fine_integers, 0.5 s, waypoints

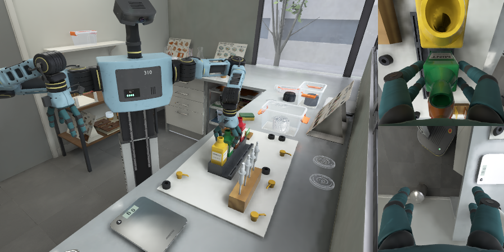R 280 -300 300, 0 0 -100, 83 56 0, 112, tips 19 -66 131, 19 66 131, -19 66 131, -19 -66 131. L 327 336 125, 0 0 -100, -81 -58 0, 60, tips 19 39 131, 19 -38 131, -19 -37 131, -19 39 131. Base. Camera 1114 -191 667, -82 35 -45, 39 92 0
27970,-30046,29989,-14660,-27763,-5,11170,1857,-6588,13114,1857,6573,13120,-1857,6574,13119,-1857,-6574,13119,32727,33637,12501,-27913,14382,53,6009,1886,3865,13070,1857,-3764,13122,-1857,-3716,13121,-1857,3853,13120,0,0,0

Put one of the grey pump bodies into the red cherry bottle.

28015,-30008,30446,-14660,-27763,4,11170,1857,-6583,13116,1857,6567,13123,-1857,6567,13123,-1857,-6567,13123,32739,33653,12494,-27920,14386,57,7260,1886,4465,13070,1857,-4409,13133,-1857,-4416,13121,-1857,4453,13120,14,-10,-3
